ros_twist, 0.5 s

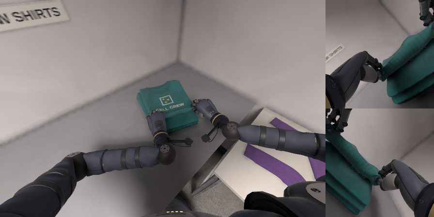R 532 -246 118, 68 9 -73, 65 38 66, 0, tips 23 47 121, 20 62 127, 5 56 125, -13 50 121, -28 52 109. L 495 -37 119, 67 13 -73, -74 1 -68, 0, tips 16 -43 122, 21 -58 127, 2 -56 126, -13 -49 122, -27 -49 110. Base. Head -9 49. Camera 128 -12 613, 65 -10 -75, -15 -99 0

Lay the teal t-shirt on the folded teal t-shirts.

right_twist: {linear: {x: -0.028, y: -0.003, z: -0.036}, angular: {x: 0.02, y: 0.00, z: 0.00}}
right_gripper: {position: 0.000}
right_thumb: {thumb_x: 0.000, thumb_y: 0.000, thumb_z: 0.000}
right_index: {index_x: 0.000, index_y: 0.000, index_z: 0.000}
right_middle: {middle_x: 0.000, middle_y: 0.000, middle_z: 0.000}
right_ring: {ring_x: 0.000, ring_y: 0.000, ring_z: 0.000}
right_little: {little_x: 0.000, little_y: 0.000, little_z: 0.000}
left_twist: {linear: {x: -0.027, y: -0.002, z: -0.035}, angular: {x: 0.02, y: -0.02, z: 0.01}}
left_gripper: {position: 0.000}
left_thumb: {thumb_x: 0.000, thumb_y: 0.000, thumb_z: 0.000}
left_index: {index_x: 0.000, index_y: 0.000, index_z: 0.000}
left_middle: {middle_x: 0.000, middle_y: 0.000, middle_z: 0.000}
left_ring: {ring_x: 0.000, ring_y: 0.000, ring_z: 0.000}
left_little: {little_x: 0.000, little_y: 0.000, little_z: 0.000}
cmd_vel: {linear: {x: 0.000, y: 0.000}, angular: {z: 0.000}}
head: {pan: 0.00, tilt: 0.00}
